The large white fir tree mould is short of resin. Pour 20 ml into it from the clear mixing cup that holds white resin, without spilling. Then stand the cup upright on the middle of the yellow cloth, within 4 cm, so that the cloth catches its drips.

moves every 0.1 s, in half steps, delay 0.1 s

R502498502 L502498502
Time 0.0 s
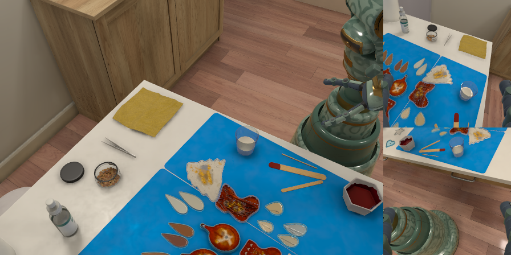C549 R537623488506561421402520508083t500451596i500549597e576635551 L557610360415546526525492597083t500550596i500451597e626644351

R502504500 L502504502
R502520500e498520500 L502518500e488524503
R500538500e496536500 L500536500e482546503
R500548502e498546502 L500548500e482556503
R502550502500500500500e500548502 L502550502e484558505
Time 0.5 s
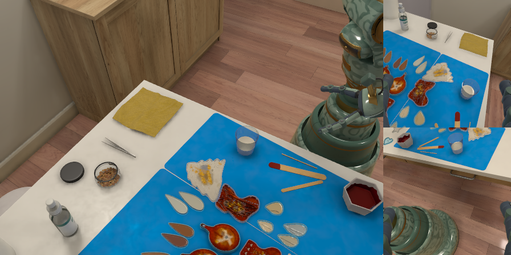C549 R537631487506561421402520508083t500450596i500549597e576641552 L556618360415547526525492597083t500550596i500451597e624652352

R504546502e498546502 L504546502500500500500e486552503
R504542502e496542502 L502542500e488548501
R504534500e494540500 L502534500e486542499
R504518500e490530498 L504518502e488528495
Re492512498
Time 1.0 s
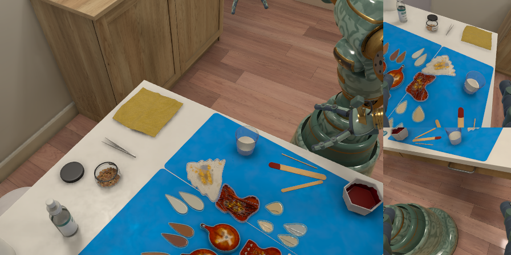C549 R537641487506561421402520509083t500450596i500549597e575652553 L556628360415547526525492597083t500550596i500451597e620664352

hold
L504498500
hold
hold
L498504506
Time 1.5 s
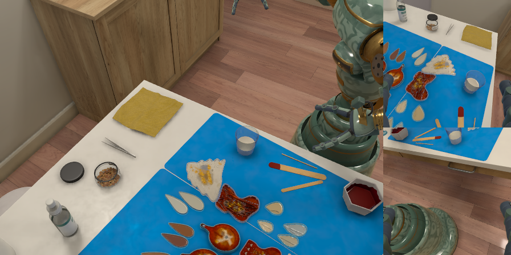C549 R538641487506561421402520509083t500450596i500549597e575652553 L557628360415547526525492597083t500550596i500451597e620664352

L493512514
L485526527498504498500
L478538537496506496500
L470550547494508494500
L465562556494512492500
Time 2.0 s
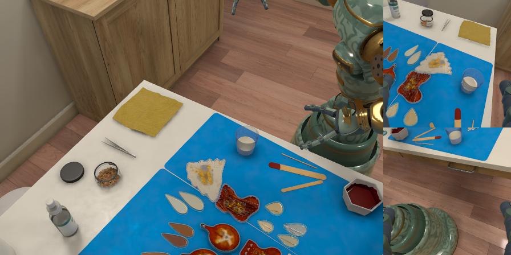C549 R538641487506561421402520509083t500450596i500549597e575652553 L551636368418550528528494596083t500550596i500451597e620668354

L461566562491516488500
L461566560489518486500t500496500i500505500
L463566558487520485500t500495500
L467564554487522485500i500504500
L468560548487520485500t500487503i500519503
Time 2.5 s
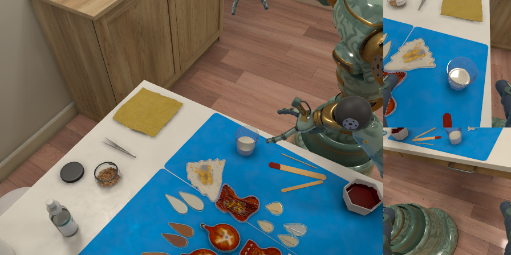C549 R538641488506561421402520509083t500450596i500549597e575652553 L541654384431563535544498590079t500545596i500456597e618666353

L472554543489518486500t500499500i500501500e470480491
L480546535491514488500t500487502i500522501
L485538527494512492500t500505498i500492498
L489528519496508496500
L495518512498504498500
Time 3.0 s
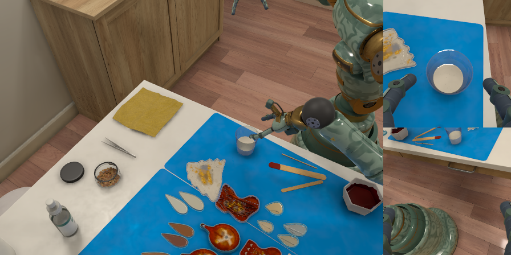C549 R538641488506561421402520509083t500450596i500549597e575652553 L535666392441571538555500584067t500541597i500462598e612663352

hold
hold
L502498500
hold
L502500500
L502510500
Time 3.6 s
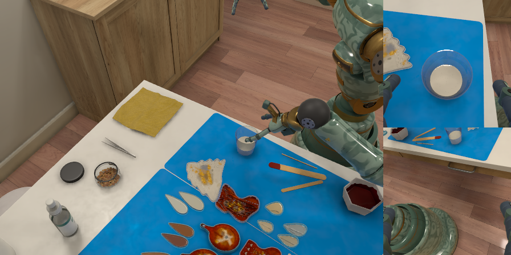C549 R538641488506561421402520509083t500450596i500549597e575652553 L535668393442572538555500583077t500544596i500456597e612664352

L502522500
L498540502
L492554504t500496500i500504500
L486552509t500494501i500507501
L484542511t500495500i500504500
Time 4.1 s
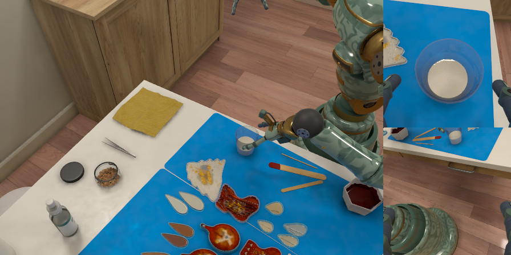C549 R538641488506561421402520509083t500450596i500549597e575652553 L533679394442572538555500583071t500541596i500459597e613669355

L486532511t500499500
L490524508t500496501i500508501
L494516506t500501500i500501500
L496508504t500495501i500509501
Lt500500499i500500499
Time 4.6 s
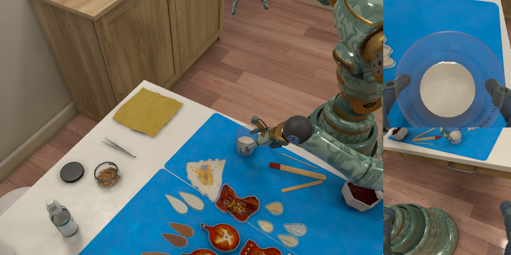C549 R538641488506561421402520509083t500450596i500549597e575652553 L530685396442572538555500583062t500538597i500465598e611673357

R502498500 Lt500495500i500508500
Lt500498499i500501499
Lt500497499i500503499
Lt500497499i500503499
Lt500497500i500504500
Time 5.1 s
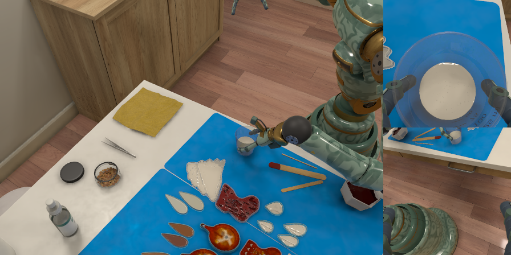C549 R537641488506561421402520509083t500450596i500549597e575652553 L530685396442572538555500583052t500533596i500470597e611673357

Lt500500501i500501500
Lt500496501i500507500
Lt500491500i500514498
hold
Lt500490499i500514498
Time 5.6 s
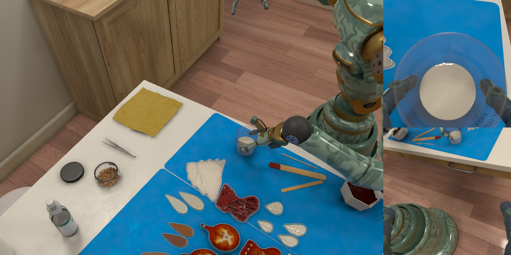C549 R537641488506561421402520509083t500450596i500549597e575652553 L530685396442572538555500583049t500532597i500472597e611673357

Lt500490499i500514498
hold
hold
hold
hold
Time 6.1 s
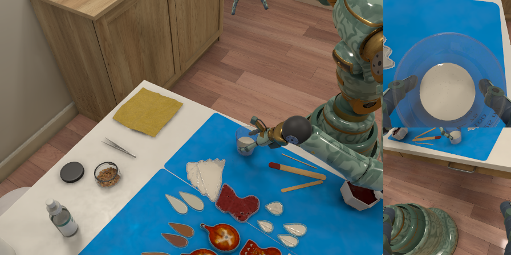C549 R538641488506561421402520509083t500450596i500549597e575652553 L530685396442572538555500583048t500531596i500472597e611673357

hold
L502494500
L502488498
L500470496
L496456492498500500500
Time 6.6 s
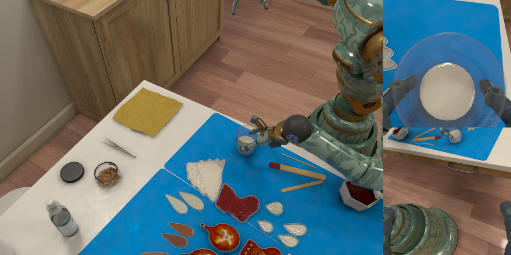C549 R537641488506561421402520509083t500450596i500549597e575652553 L530682396442572538555500584048t500531596i500472597e610672357

L479450473490500498500
L464452454482500495500
L457462448474500493500
L460476450470500493500
L464486454468500494500
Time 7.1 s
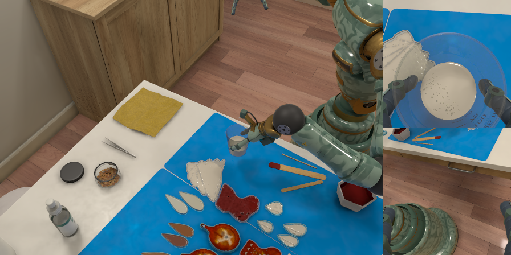C549 R537641488506561421402520509083t500450596i500549597e575652553 L520672385445580525555513582048t500531596i500472597e598664355

L466492456466500494500
L466496460466500494500
L468500461466500494500
L470506465466500494500
L472510469466500494500
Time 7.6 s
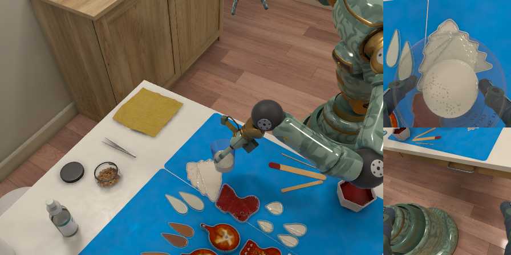C549 R537641488506561421402520509083t500450596i500549597e575652553 L511672373450587498557534575048t500531596i500472597e588660358

L475512473466500494500
L477512475466500494500
L481514479468500494500
L487514487468500494500
L494510494472500495500
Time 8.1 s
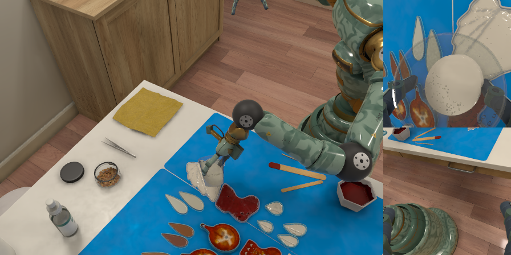C549 R537641488506561421402520509083t500450596i500549597e575652553 L505676367456585471560552561048t500531596i500472597e582659361

L496506498478500495500
L500504500486500497500
L502502502492500498500
hold
L502498500498500500500
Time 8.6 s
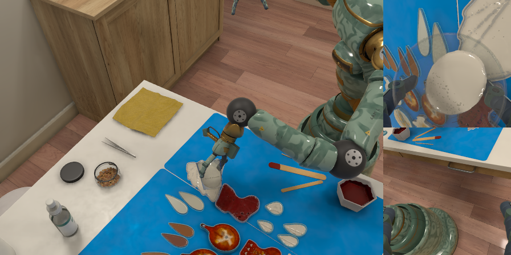C549 R537641488506561421402520509083t500450596i500549597e575652553 L504677367458582461561558554048t500531596i500472597e580659362

hold
hold
hold
hold
L504498500
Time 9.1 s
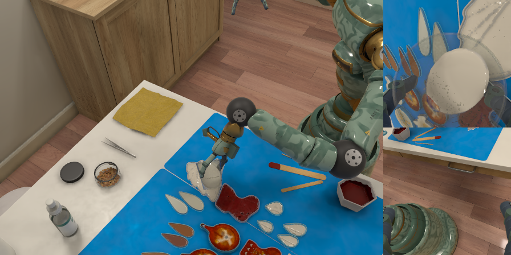C549 R537641488506561421402520509083t500450596i500549597e575652553 L504677367458582460561558554048t500531596i500472597e580659363

hold
hold
hold
hold
hold
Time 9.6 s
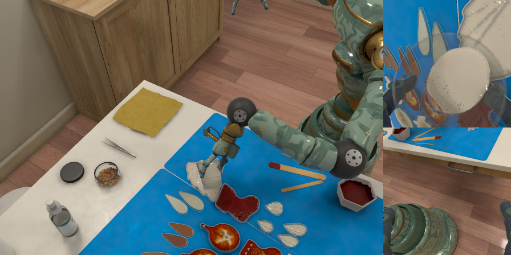C549 R537641488506561421402520509083t500450596i500549597e575652553 L505677367458582460561558554048t500531596i500472597e580659362

hold
hold
hold
L502498502498500500500
L502498502494500498500
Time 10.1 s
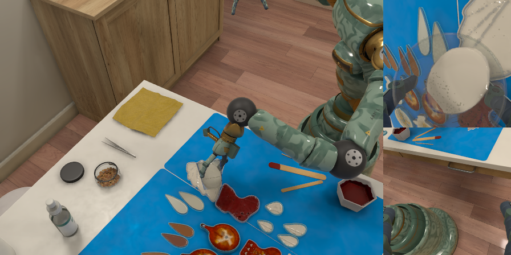C549 R537641488506561421402520509083t500450596i500549597e575652553 L505677367458581460561558553048t500531596i500472597e580659362

L502500502488500499500
L502502502484500497500
L502502504482500497500
L502502504480500495500
L500502504480500497500
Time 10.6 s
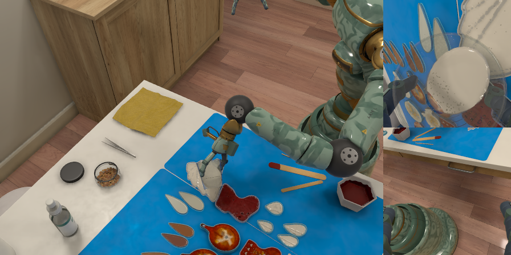C549 R537641488506561421402520509083t500450596i500549597e575652553 L505678367461576448563563544048t500531596i500472597e578659364

L500502504480500497500
L502502504484500497500
L502502504488500497500
L502502502492500498500
L502500500496500500500
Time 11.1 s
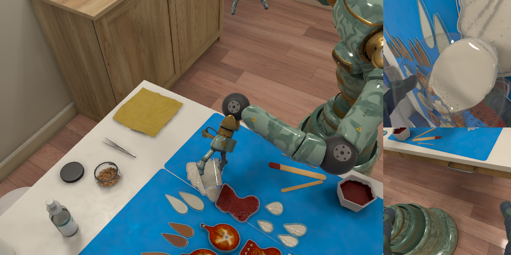C549 R537641488506561421402520509083t500450596i500549597e575652553 L504679368463569438565567536048t500531596i500472597e576660366

L502498500498500500500
L502498500
hold
hold
hold
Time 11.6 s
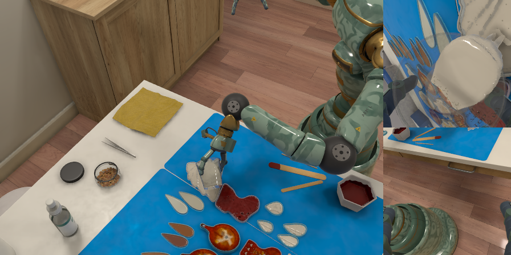C549 R537641488506561421402520509083t500450596i500549597e575652553 L504679368463569438565567535048t500531596i500472597e576660366

hold
hold
hold
hold
hold
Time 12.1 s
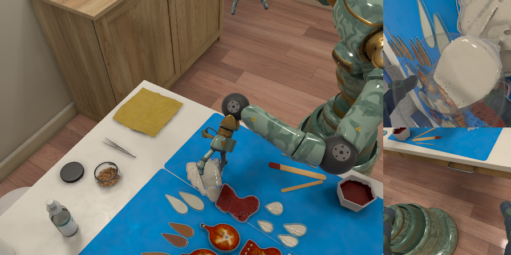C549 R537641488506561421402520509083t500450596i500549597e575652553 L504679368463569438565567535048t500531596i500472597e576660366

hold
hold
hold
hold
hold
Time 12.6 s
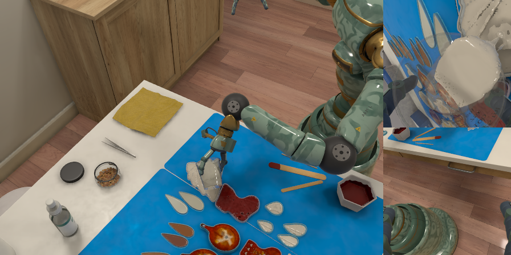C549 R537641488506561421402520509083t500450596i500549597e575652553 L504679368463569438565567535048t500531596i500472597e576660366

hold
hold
hold
hold
hold
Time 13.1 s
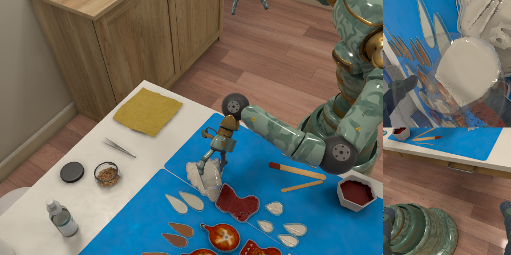C549 R537641488506561421402520509083t500450596i500549597e575652553 L504679368463569438565567535048t500531596i500472597e576660366

hold
hold
hold
hold
hold
